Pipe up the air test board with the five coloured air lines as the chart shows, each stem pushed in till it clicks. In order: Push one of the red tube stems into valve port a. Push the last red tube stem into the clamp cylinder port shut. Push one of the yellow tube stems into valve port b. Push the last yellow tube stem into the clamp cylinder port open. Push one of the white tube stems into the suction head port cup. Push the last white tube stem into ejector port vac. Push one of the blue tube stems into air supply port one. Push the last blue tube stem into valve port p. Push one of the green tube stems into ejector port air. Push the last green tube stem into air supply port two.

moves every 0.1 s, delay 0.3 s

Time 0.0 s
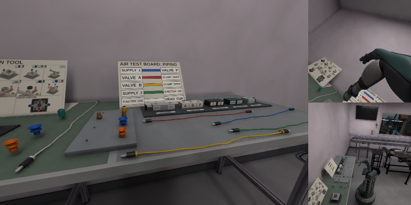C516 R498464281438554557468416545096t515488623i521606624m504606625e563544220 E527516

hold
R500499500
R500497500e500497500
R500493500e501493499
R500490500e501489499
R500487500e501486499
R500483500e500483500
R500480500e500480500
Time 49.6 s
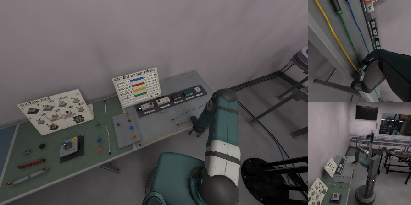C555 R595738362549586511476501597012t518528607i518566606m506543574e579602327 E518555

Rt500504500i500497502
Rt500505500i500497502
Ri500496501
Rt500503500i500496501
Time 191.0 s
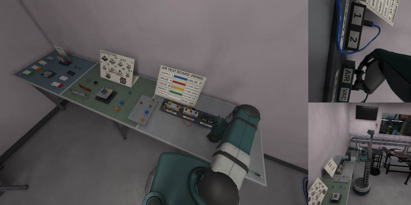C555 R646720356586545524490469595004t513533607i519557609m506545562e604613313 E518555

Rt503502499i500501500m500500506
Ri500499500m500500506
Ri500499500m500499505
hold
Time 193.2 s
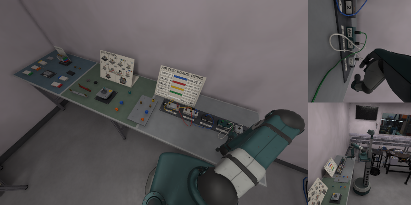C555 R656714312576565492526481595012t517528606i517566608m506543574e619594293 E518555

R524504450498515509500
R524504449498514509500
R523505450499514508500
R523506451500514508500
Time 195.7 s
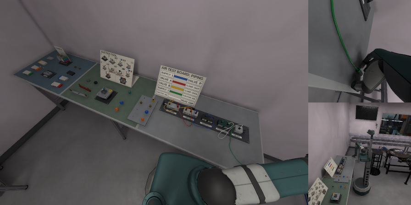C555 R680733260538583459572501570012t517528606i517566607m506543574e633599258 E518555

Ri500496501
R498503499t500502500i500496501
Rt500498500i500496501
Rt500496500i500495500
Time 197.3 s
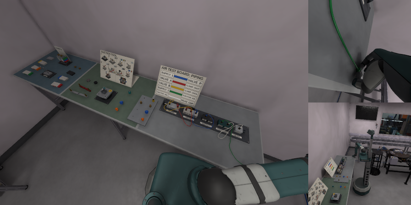C555 R680733260538583459572501570002t518533606i519557607m507543571e633599258 E518555

hold
Rt502519488i504480486m500500497
R500498500500500500500
R500489502501501500500m500500497
R502477506504502500500t501518489m500501498
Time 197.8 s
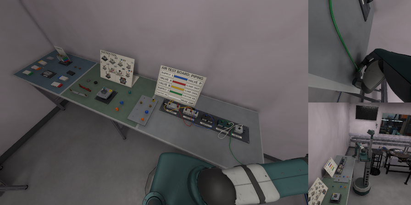C555 R680733260538583459572501570002t518533607i519556608m507543567e633599258 E518555

R503467513507504500500t500514491i503484489m500501498
R504464519511507500500t500509494i503487492m500501498
R505467525514508500500t499507495i502489493m500501498
R503471527516509500500m500501499
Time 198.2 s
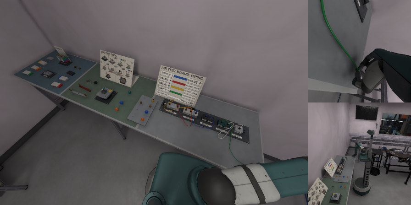C555 R679728261537584461573500569002t519533607i519556608m507544564e632594258 E518555

R500473529517509501500
R495477530517508501500t500509495i503488493
R489482532517507501500t500511494i503486491m500500501
R483487533517507502500t500509494i503488492
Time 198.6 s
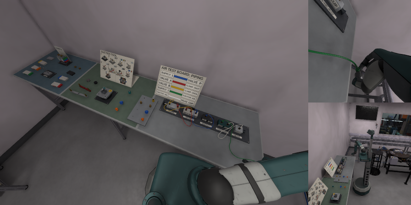C555 R681715271534590473580487559003t519533607i518556608m507545562e628582262 E518555

R478491534517506502500t500511494i503486491
R474493534517505503500t500513492i504484489
R473495535517505503500t500515491i504483488
R472495535518505504500t501517489i505481486
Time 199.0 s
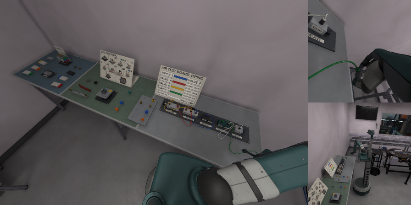C555 R677707285530595493586476545003t518533607i518556608m507545562e623576268 E518555

R472496535518504504500t501519488i505479484
R472496535518503505500
R473497535517503506500
R475498536517503506500
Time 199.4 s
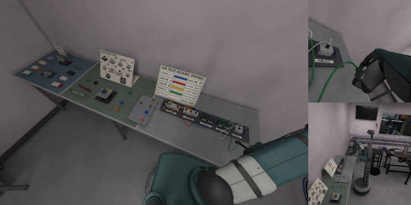C555 R666704300526595515590470531003t518533607i518556608m507545563e620575276 E518555

R476501537517502507500
R477504537517502508500
R479506538517502508500
R481507539517502508500
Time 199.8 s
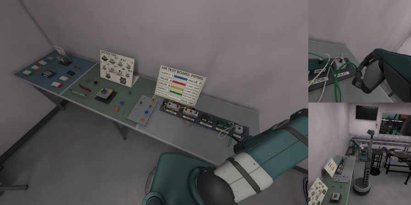C555 R655703315521590537594471519003t518533607i519556608m507545563e616576285 E518555

R481509539516502509500
R482509538516502510500
R482509538516502510500t500517489i504480485
R483510538515501510500t500514492i504483488m500500499
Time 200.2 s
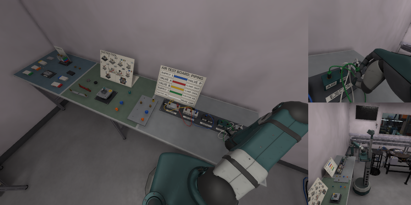C555 R646704331512580558597478510003t518533607i519556608m507545563e613582295 E518555

R483511536514501510500t500516490i504482486
R486512531512501509500t499514492i503483488
R489514523509501507500t500516490i504482486
R493512514505501505500t499512493i503484489
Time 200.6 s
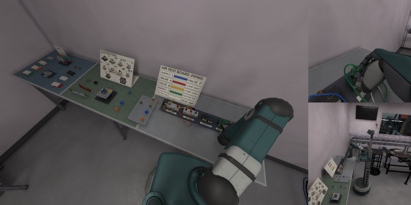C555 R639708348503566575600491504003t518533607i519556608m507545563e608590305 E518555

R497506506502500502500t499508495i502488492
Rt499507495
Rt499507496
hold
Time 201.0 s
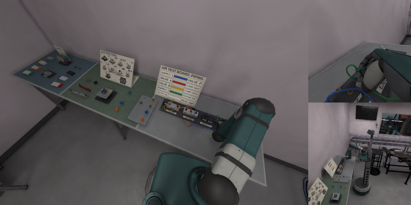C555 R634713358498556583600501502002t518533607i519556608m507545562e605598310 E518555

R497500503501499500500
R492500510503498500500
R488500516504497500500
R487502518504497500500
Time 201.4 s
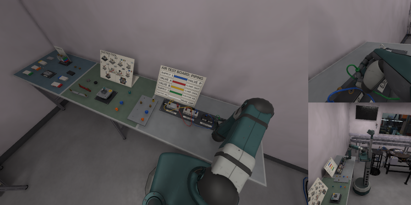C555 R634713359498555583600502502003t517533607i519556608m507545562e604598311 E518555

R488506516504497500500
R490511513504498500500
R491511505t501510495i502488494m500500501
R491506493
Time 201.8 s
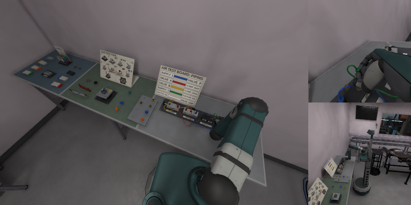C555 R630713365495551586600501505003t517533607i519556608m507545562e602601314 E518555

R494501489
R498498495
R500498501t502511494i503487493
hold
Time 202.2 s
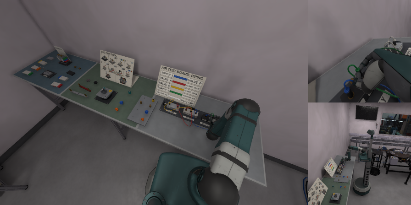C555 R626717366493548587600501507003t517533607i518556609m507545562e600606316 E518555

hold
R500500500
hold
R500502500
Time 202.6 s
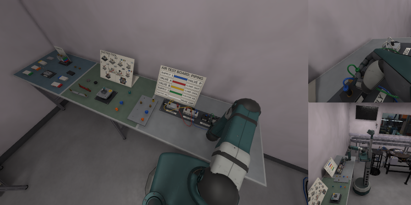C555 R625716366493548587600501507002t518533607i518556609m507545563e600605315 E518555

R501504501
R501506500501500500500
R500506499504500498500
R499505499505500498500t501513493i503486491
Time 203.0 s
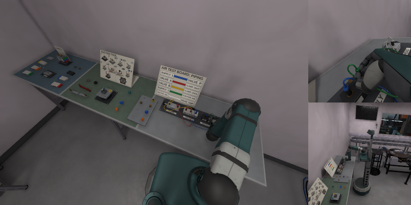C555 R625717366493548587600501507002t518533607i518556610m507545563e600605316 E518555

Rt501515492i503484490
Rt501517491i504482488
Rt502519489i504481486
Rt502521487i504479484
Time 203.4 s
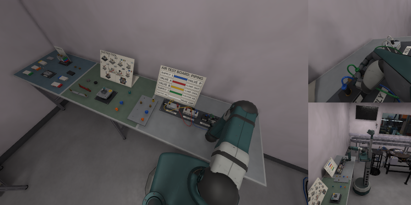C555 R625718366494545589600499507002t518533607i518556610m507545563e600610316 E518555

R500503499t502523485i505477482
R499506498
R499509498
R499509499
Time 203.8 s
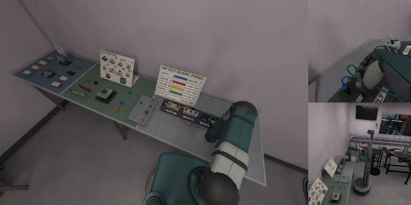C555 R625718366495544590600499507002t518533607i519556610m507545563e600610316 E518555

R498510498
R498512498
R498511499
R498508498
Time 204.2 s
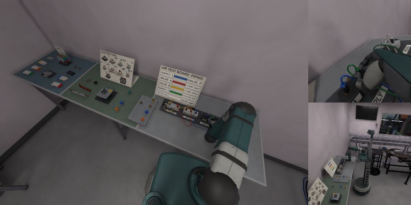C555 R625720366495544590600498507002t519534607i519556610m507545563e600612316 E518555

hold
hold
R499505499499500501500
R500502499
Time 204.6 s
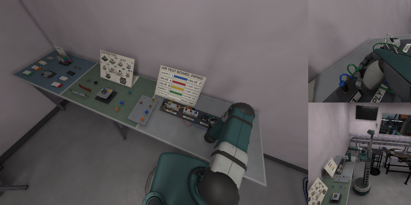C555 R625721366495543590600498507002t519534607i519556610m507545563e600614316 E518555

R501500499
R500497500
R500497500
hold
hold
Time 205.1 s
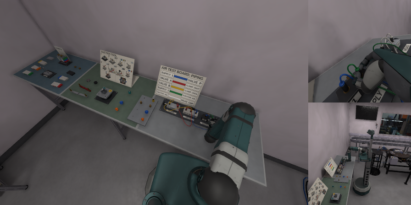C555 R625721365495544589600499507002t519534607i519556610m507545563e600613316 E518555

Rt503521487i505479484m500499501
Rt501511494i502490491m500499505
Rt500499499i500505497m500499506
Rt500494499i499510498m500499505
Rt500493500i499511499m500499507
Rt500493500i499507500
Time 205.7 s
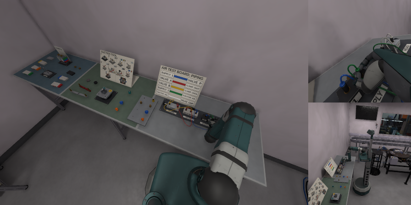C555 R625721365495544590600499507001t517534607i518556610m507544564e600612316 E518555

Rt500498500i500502500
Ri500499500
Rt500502500
Rt500501500
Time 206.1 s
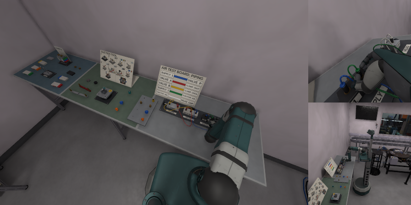C555 R625720365495544590600499507013t517527606i517567607m507543573e600612316 E518555

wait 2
R501495491500501500500t499493501i499507500
R501488484500502500500
R502475483499502499500t499495500
R503465489497501499500
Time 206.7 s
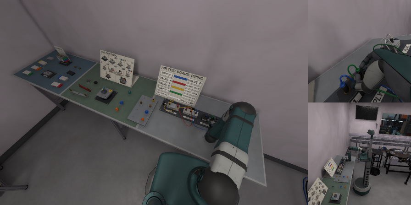C555 R625720365495544590600499507012t517528606i517566607m507543574e600612316 E518555

R506459503492498497500
R508459516488495495500
R508462523486493495500
R507466522485492495500
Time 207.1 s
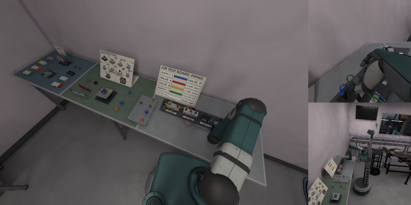C555 R627709359497547588600498504021t516522607i517573608m507543574e602602314 E518555

R507467521485492494500
R508468521486491494500
R508467523486491495500
R508466523486491496500
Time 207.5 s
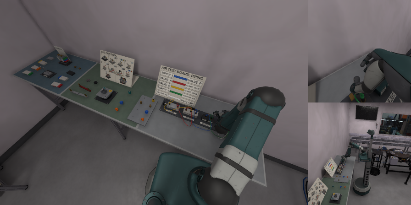C555 R630694367493565576598492516021t516522607i517573608m507543574e597580310 E518555

R507468521488492496500
R506473517491494497500
R504484510495496498500
R501494504
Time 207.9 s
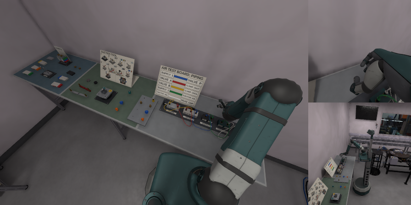C555 R633681376489579560595490530021t516522607i517573608m507543574e592566304 E518555

R500500500500500500500
R500500500
hold
hold
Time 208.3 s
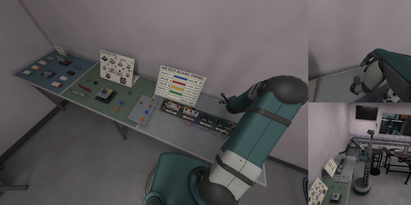C555 R634675380488583555593490535021t516522607i517573608m507543574e589561302 E518555

hold
hold
hold
hold
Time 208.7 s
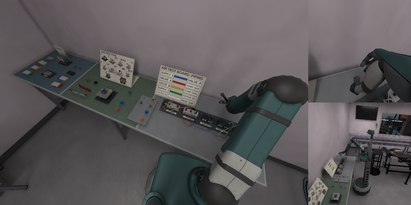C555 R634675380488583555593490535021t516522607i517573608m507543574e589561302 E518555

hold
hold
hold
hold
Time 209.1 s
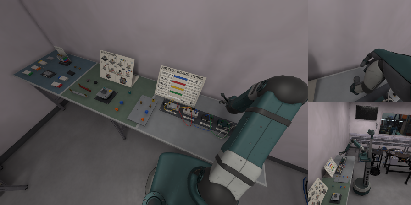C555 R634675380488583555593490535021t516522607i517573608m507543574e589561302 E518555

done
